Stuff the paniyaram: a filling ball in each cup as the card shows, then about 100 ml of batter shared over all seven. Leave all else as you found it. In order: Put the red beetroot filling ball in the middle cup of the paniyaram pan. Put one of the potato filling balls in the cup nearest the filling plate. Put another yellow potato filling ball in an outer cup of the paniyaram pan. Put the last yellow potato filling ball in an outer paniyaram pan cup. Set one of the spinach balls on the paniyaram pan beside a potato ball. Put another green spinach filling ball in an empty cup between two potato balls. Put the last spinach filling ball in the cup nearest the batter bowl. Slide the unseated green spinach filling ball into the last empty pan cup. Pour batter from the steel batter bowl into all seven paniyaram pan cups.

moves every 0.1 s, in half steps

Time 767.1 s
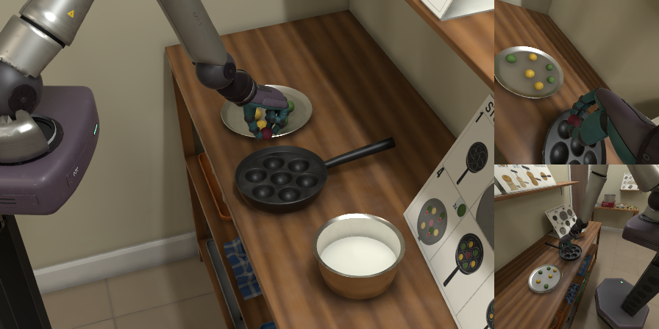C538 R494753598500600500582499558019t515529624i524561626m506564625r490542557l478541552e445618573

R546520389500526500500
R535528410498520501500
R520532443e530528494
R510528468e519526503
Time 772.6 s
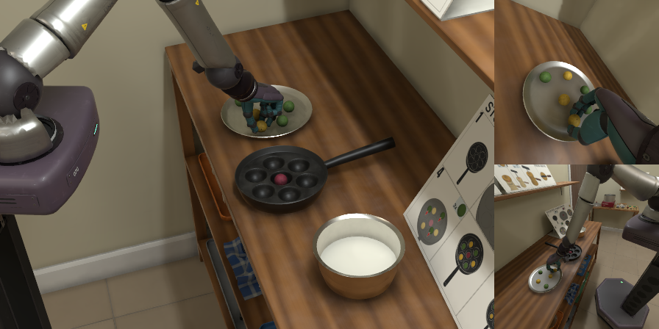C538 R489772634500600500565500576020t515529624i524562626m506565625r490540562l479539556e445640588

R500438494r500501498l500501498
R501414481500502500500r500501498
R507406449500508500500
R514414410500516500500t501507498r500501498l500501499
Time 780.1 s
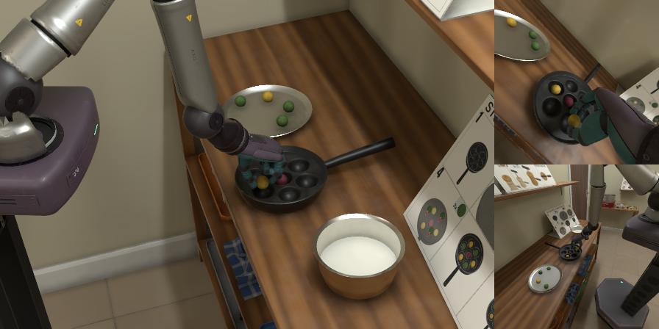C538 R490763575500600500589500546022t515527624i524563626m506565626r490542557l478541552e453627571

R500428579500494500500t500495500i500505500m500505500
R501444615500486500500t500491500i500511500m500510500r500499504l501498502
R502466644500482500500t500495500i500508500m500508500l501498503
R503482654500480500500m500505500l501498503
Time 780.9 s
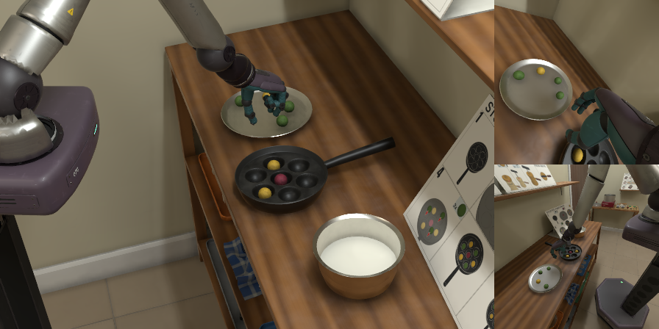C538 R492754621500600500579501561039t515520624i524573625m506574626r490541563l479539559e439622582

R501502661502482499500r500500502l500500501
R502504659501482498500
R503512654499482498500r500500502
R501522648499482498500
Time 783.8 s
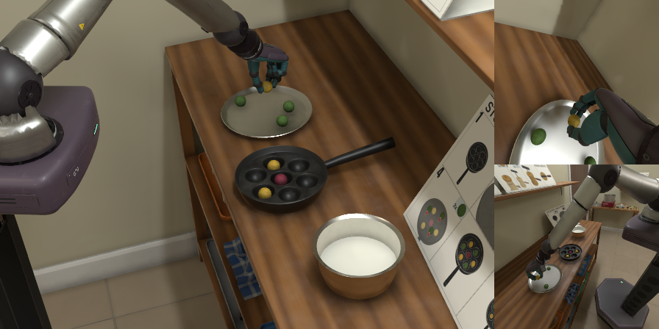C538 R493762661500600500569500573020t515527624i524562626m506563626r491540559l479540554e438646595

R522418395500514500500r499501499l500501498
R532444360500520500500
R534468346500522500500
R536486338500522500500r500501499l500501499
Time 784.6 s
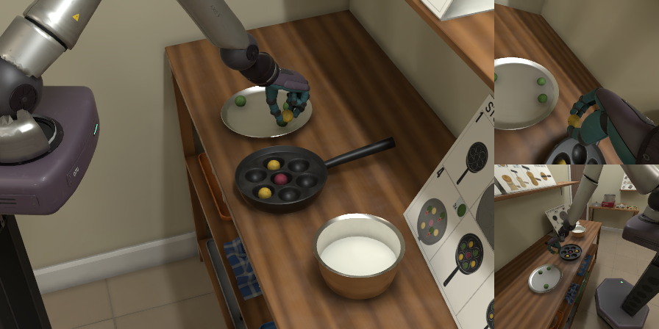C538 R505753612501600500583500555020t515527624i524562626m506563626r490542557l478542552e446624577

R536506336500522500500e548484430
R535520340500522500500e553500434
R532538353500520500500e555520442
R523560389500514500500e555544465
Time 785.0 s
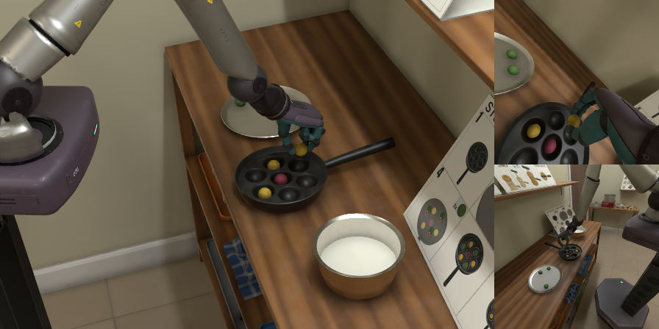C538 R511757586500600500590500544020t515527624i524562626m506563626r490542557l478542552e455623565

R514572428500508500500
R505566466
R500550485
R498528494
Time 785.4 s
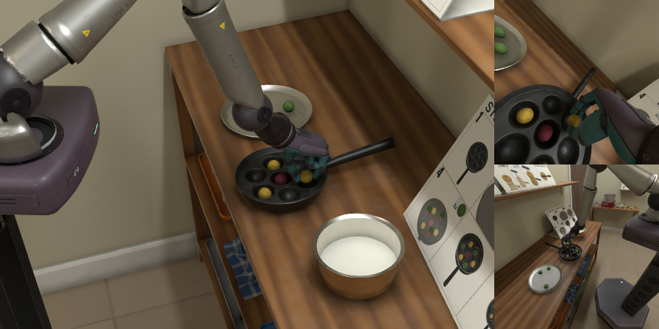C538 R512768580500600500591500542020t515527624i524562626m506563626r490542557l478542552e461631563

hold
hold
R498502499
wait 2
R498488499t500504499i500498499m500498499
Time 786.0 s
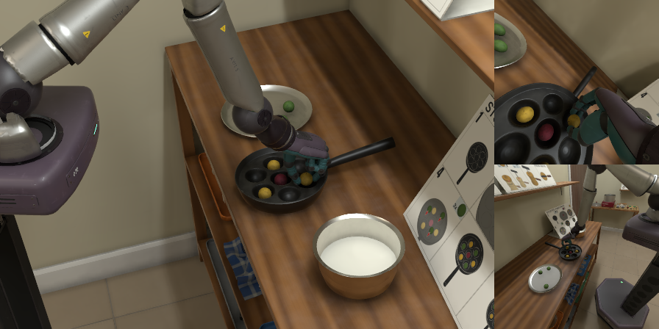C538 R512768580500600500591500542020t515527624i524562626m506562626r490542557l478542552e462633564

R496470501t500499500i500499500m500499500
R495444514t500498500i500502500m500502500
R490426534500498500500t500496500i500505500m500505500
R481430571500490500500t500491500i500513500m500512500r500500502l500500502
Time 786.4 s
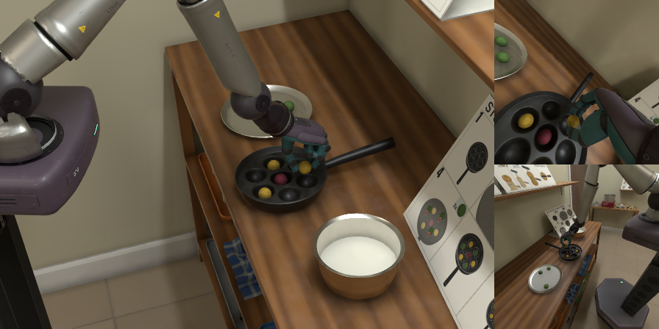C538 R511760583500600500590500543027t515524624i524565626m506566626r490542557l478542552e459627563

R474444606500478500500t500493500i500511500l500498504
R469466634500472500500t500498500i500507500m500506500r500499506l500499503
R467484645500470500500r500500504l501498504
R467496651500470500500r500500504l501499504
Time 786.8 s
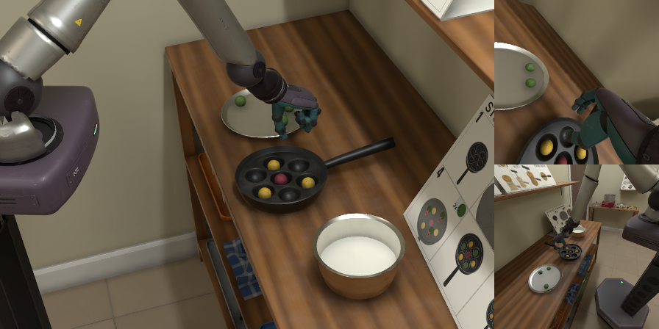C538 R507754605500600500583500556039t515520624i524574626m506574626r490541563l478540556e452623569

R467504649500470500500r500500502
R466514647500470500500r500500502
R467526637502470499500l500500501
R471540613502478499500r500499501
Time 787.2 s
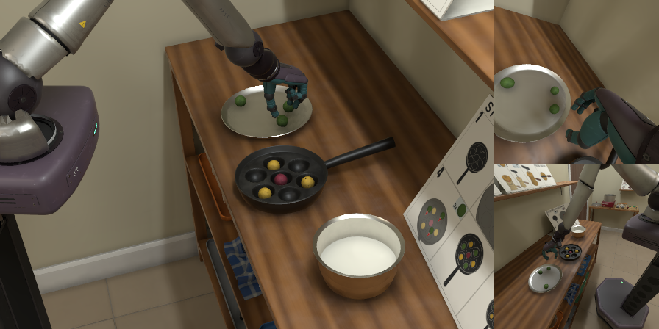C538 R502758629500600500572500570039t515520624i524574626m506574626r490541565l479539559e450629576

R478548582502486499500r500499501
R486546549
R491538523
R498522507
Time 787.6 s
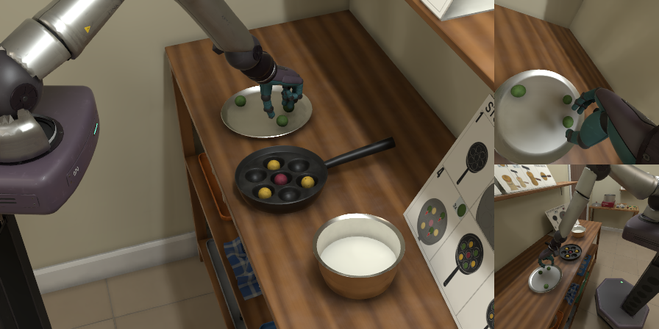C538 R500765638500600500569500572039t515520624i524574626m506574626r490540566l479539559e450638582

hold
R498502499500498500500
hold
hold
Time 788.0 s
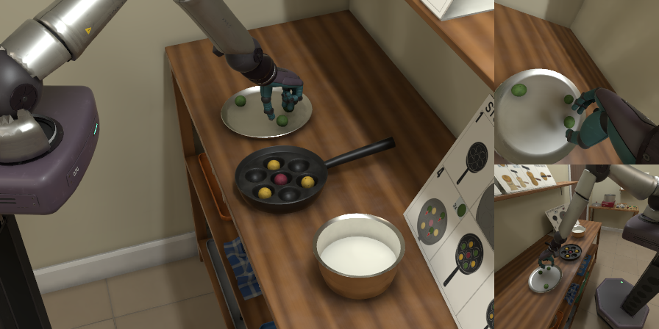C538 R500766638500600500568500573039t515520624i524574626m506574626r490540566l479539559e451639582

hold
R499516498t500505500i500494500m500494500
R501532496
R501540496t500505500i500494500m500494500
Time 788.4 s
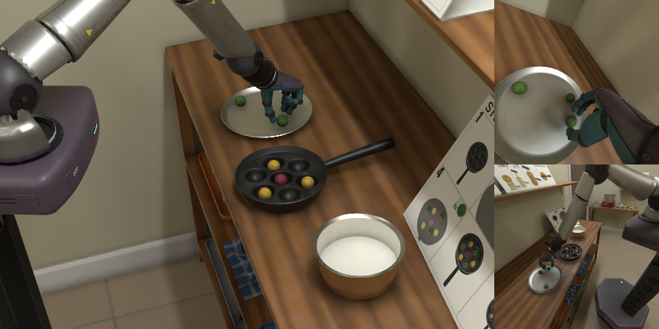C538 R500769638500600500568500573030t515524624i524569626m506569626r490540566l479539559e451641583

R501532496t500504500i500494500m500494500
R499518498t500504500i500494500m500494500
Rt500504500i500494500m500494500
Rt500505500i500494500m500494500
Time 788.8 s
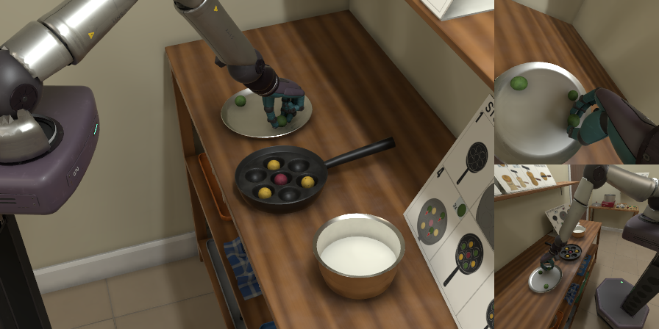C538 R501773638500600500568500573021t515527625i524563626m506563626r490540566l479539559e452645584

Rt500503499i500498499m500498499
Rt501508498i499497499m500497498r500500498l500500498
Rr500500497l501500497
Rt501509498i499495499m500495498
R498496499r500500497l501501497
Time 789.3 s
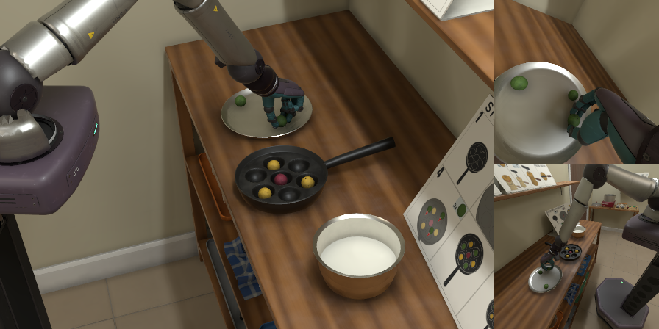C538 R501773638500600500568500573019t515528624i524562626m507563626r490540563l479539557e452645584

R498484499
R497466497t500508498r500500497l500500498
R496438491r500500497l500500498
R493418479500502500500
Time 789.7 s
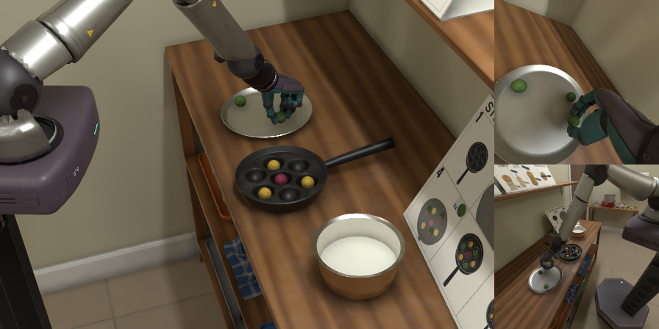C538 R500768637500600500568500573019t515528624i524562626m507562625r490540560l479540554e451641583

R483410444500506500500
R474416408500512500500r500501499l500501499
R463440373500516500500e463412468
R456464356500518500500e468430473
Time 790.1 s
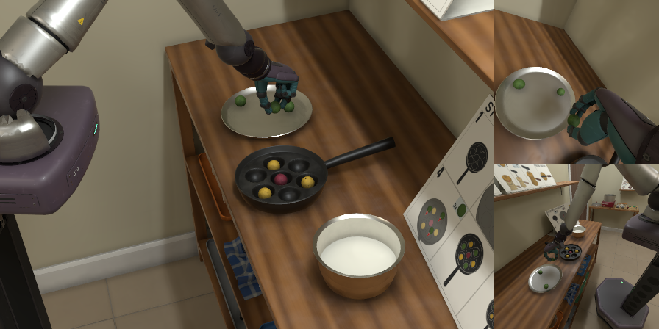C538 R497755625500600500572500569019t515528624i524562626m507562625r490541558l479541553e447625577

R454488347500520500500r499501499
R456502346500520500500
R459522350498520501500
R461540366498518501500
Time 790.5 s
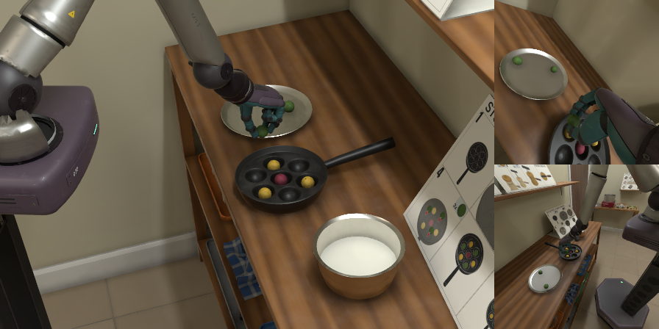C538 R490754600500600501580499561019t515528624i524562626m507562625r490542558l478541553e445619573

R470562400
R480572439
R491564471500502500500
R495548487
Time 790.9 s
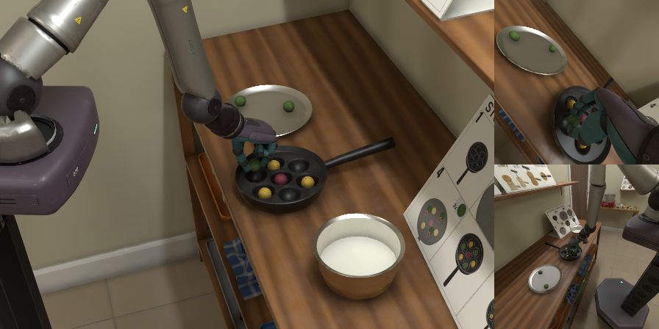C538 R486765587500600500583500556019t515528624i524562626m507562625r490542558l478541553e451627574

R497526495
hold
hold
hold
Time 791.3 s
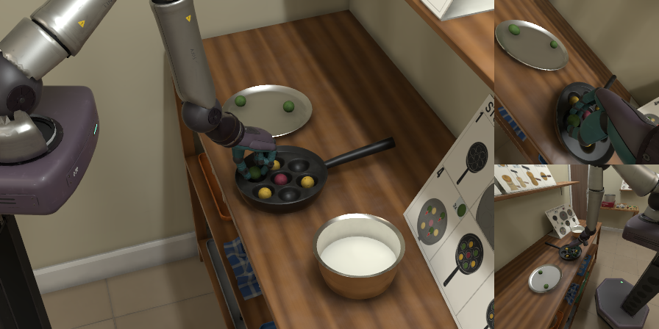C538 R486768587500600500583500556019t515528624i524562626m507562625r490542558l478541553e452630575

R498486499t501506499i499497499m499497499
R499466502t500502500i500499500m500499500
R505440519t500499500i500501500m500501500
R512422545t500497500i500503500m501503500
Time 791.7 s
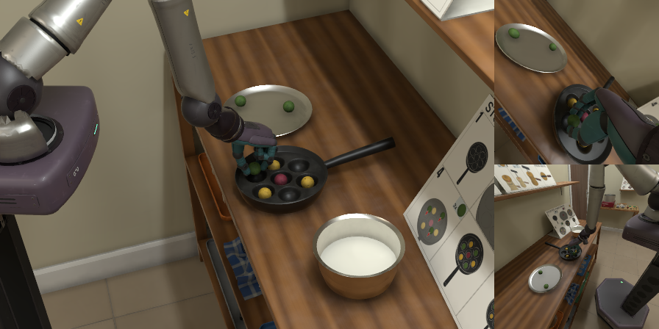C538 R486764587500600500583500556021t515527625i524562626m507563626r490542558l478541553e450626574

R522428585500496500500t500495500i500505500m500505500
R531446620500492500500t500490499i500513499m500512499r500500503l500499502
R540470647500490500500t500494500i500510500m500509500r500500504l501498503
R543486658500490500500t500498500i500506500m500506500r500499503l501499505
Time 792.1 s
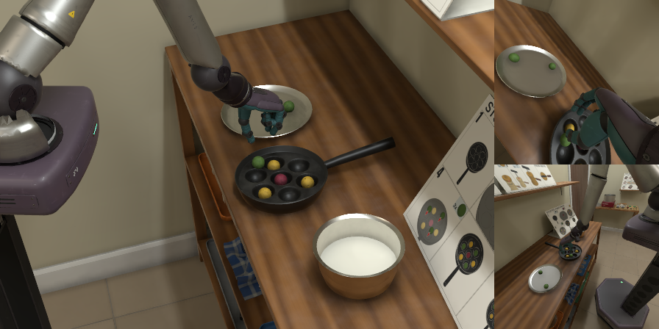C538 R491755605500600500581500559039t515519624i524573625m507573625r490542560l478540554e444620575

R542498661500490500500i500501500r500500502
R542504661502490499500r500500502l500500503
R541512659502492499500r500500502
R541520650501492498500r500500502l500500502
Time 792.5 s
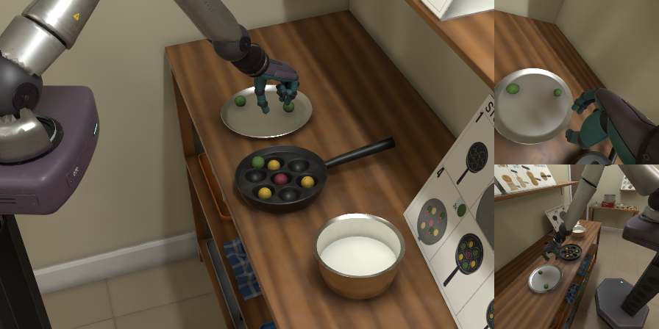C538 R499755632499600500577501563039t515520624i524574625m507574625r490541563l478539558e443628583

R531536628501492498500r500500502
R523548597r500500502
R513548559
R508540529r500499501
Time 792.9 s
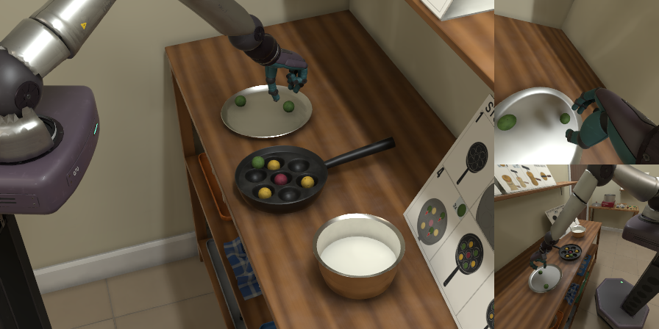C538 R504762650500600500575500566039t515520624i524574625m507574625r490541565l478539560e444643590

R503524510
R498512501500500500500r500499501
hold
hold
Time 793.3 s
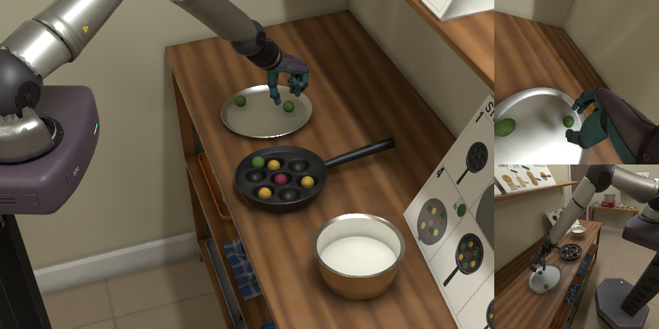C538 R505766652500600500575500566039t515520624i524574625m507574625r490540566l478539560e444647592

hold
R499518498t500505500i500495500m500495500
R499534498
R499542498t500505500i500495500m500494500
R499532498t500504500i500495500m500494500
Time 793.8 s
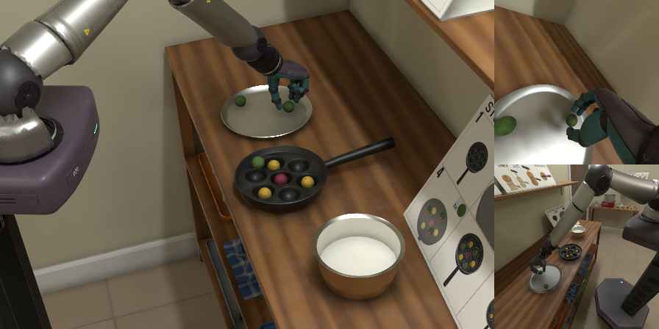C538 R505770652500600500575500566030t515525624i524569625m507569626r490540566l478539560e445650592

R499518498t500504500i500495500m500494500
Rt500504500i500495500m500494500
Rt500505500i500494500m500494500
Rt500499500i500494500m500500499
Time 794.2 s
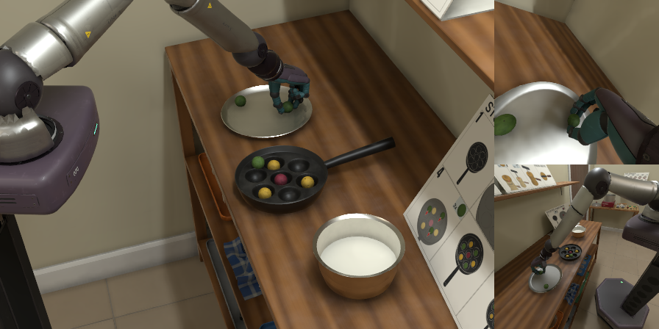C538 R505773652500600500575500566021t515527625i524563626m507564626r490540566l478539560e445653593

Ri500494500
Rt500506498i499498499m499496498r500500499
R498498499t501509498r500500497l501500498
R498496499i499500499
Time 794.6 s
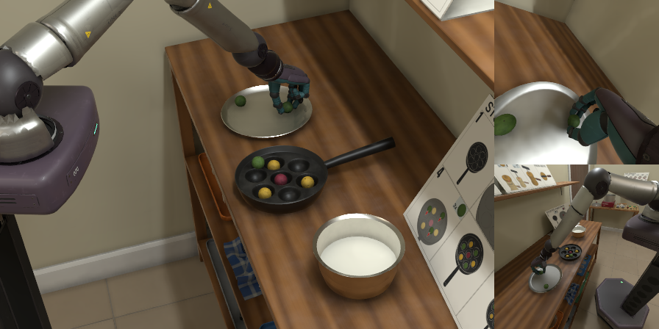C538 R505773652500600500575500566020t515527624i524561626m506562625r490540565l479539559e445653593

R498482499t501507499r500500497l501500497
R499464498i500498499r500501498
R499432490t500506499i500497499r500501498l500500498
R499410471m500496499r500501498l500501498
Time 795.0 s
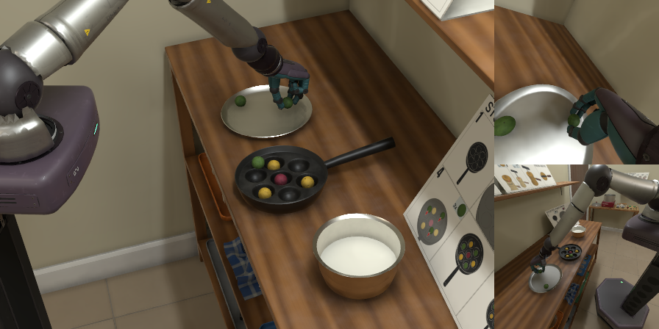C538 R505768651500600500575500566020t515528625i524562625m506563625r490541562l479540556e445648592

R503406431500504500500r500501498
R506420389500510500500
R508446355500514500500
R508468341500516500500t500508498r500500499l500500499
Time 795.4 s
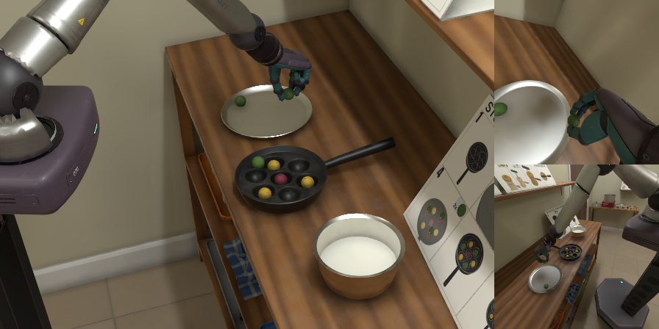C538 R506754636500600500578500563019t515528625i524562625m506562626r490541560l479541555e445632583

R508488333500516500500i499497499m500495498r500501498
R510500332500516500500l500500498e536462431
R511518334500516500500t500508498r500501498e541482436
R508536347501514502500l500501499e546502445
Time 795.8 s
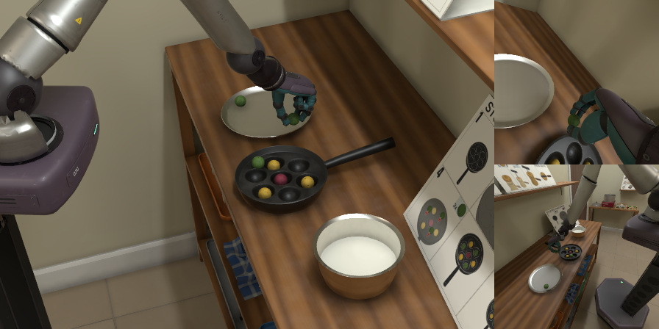C538 R508754609501600500583499555019t515528624i524562625m506562625r490542558l478541553e451624572

R505560383499510502500e547532467
R501574425e545552488
R501568465e534556504
R498552486e521546509
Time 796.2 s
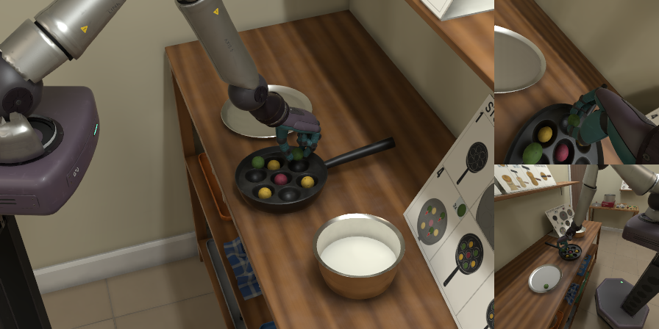C538 R508765594499600500586500551019t515528624i524562625m506562625r490542558l478541553e458630568

R498528494
hold
hold
hold
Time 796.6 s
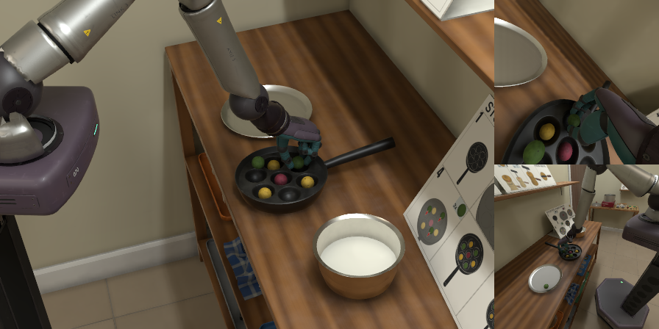C538 R509768593500600500586500551019t515528624i524562625m506562625r490542558l478541553e459633568

R498486499t500506499i500498500m500496499
R498470501t500502500i500499500m500499500
R491444513t500499500i500501500m500501500
R481426532501498498500t500497500i500503500m500503500
